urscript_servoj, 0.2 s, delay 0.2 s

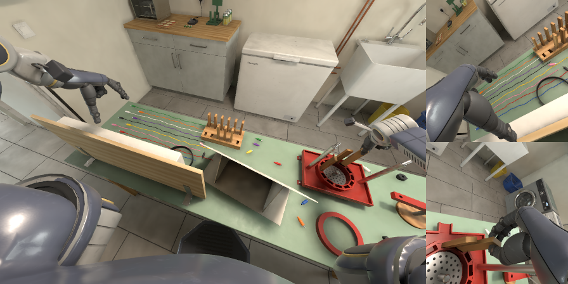R joints 70 88 -104 72 49 -60 56, 525 -577 956, -13 -22 -97, 75 -66 5, 7, tips 15 36 124, 24 58 125, 7 58 125, -10 43 56, -22 42 51. L joints 88 84 -51 107 91 -92 6, 402 380 1172, 0 0 -100, -98 18 0, 96, tips 15 12 123, 23 -106 124, 6 -106 125, -10 -40 66, -21 -39 60. Torso joints 617. Base. Camera 105 11 1469, 58 9 -81, 15 -99 0
servoj([1.2195, 1.5292, -1.8206, 1.2573, 0.8629, -1.0480, 0.9841]) # right
rq_move(237) # right
set_thumb([0.015, 0.036, 0.124]) # right
set_index([0.024, 0.058, 0.125]) # right
set_middle([0.007, 0.058, 0.125]) # right
set_ring([-0.010, 0.043, 0.056]) # right
set_little([-0.022, 0.042, 0.051]) # right
servoj([1.5427, 1.4681, -0.8978, 1.8602, 1.5880, -1.6031, 0.1107]) # left
rq_move(0) # left
set_thumb([0.015, 0.012, 0.123]) # left
set_index([0.023, -0.106, 0.124]) # left
set_middle([0.006, -0.106, 0.125]) # left
set_ring([-0.010, -0.040, 0.066]) # left
set_little([-0.021, -0.039, 0.060]) # left
set_torso([0.617])
set_base([0.000, 0.000, 0.0000])

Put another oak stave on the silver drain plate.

servoj([1.2107, 1.4952, -1.8328, 1.2448, 0.8233, -1.0443, 1.0212]) # right
rq_move(255) # right
set_thumb([0.017, 0.054, 0.117]) # right
set_index([0.022, 0.048, 0.122]) # right
set_middle([0.006, 0.050, 0.121]) # right
set_ring([-0.011, 0.042, 0.056]) # right
set_little([-0.022, 0.042, 0.050]) # right
set_base([0.000, 0.000, 0.0002])
